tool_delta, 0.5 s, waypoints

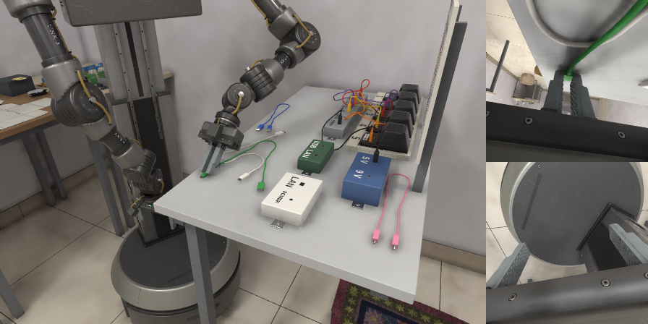R -333 733 912, -5 98 20, -94 -11 32, 110. L -111 423 733, -40 70 -59, 83 0 -56, 11. Base. Camera 1239, -2 48 87, 100 4 0

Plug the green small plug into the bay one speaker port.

R500500500 L469500440502492506489 B500500500
